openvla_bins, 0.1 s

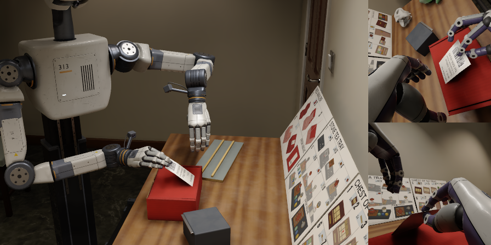R -57 143 1455, 91 42 -2, 19 -46 -87, 14, tips 14 44 123, 22 54 125, 3 92 123, -12 101 121, -27 97 106. L 33 67 1493, 0 88 47, -5 -47 88, 76, tips 15 -1 124, 21 -92 126, 4 -92 125, -13 -93 122, -28 -94 107. Base. Camera 786, -2 -94 -35

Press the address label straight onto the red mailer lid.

126 134 130 129 125 137 32 128 128 128 128 128 128 128 128 128 128 128 128 128 128 128 125 140 127 129 129 129 204 128 128 128 128 128 128 128 128 128 128 128 128 128 128 128 128 128 128
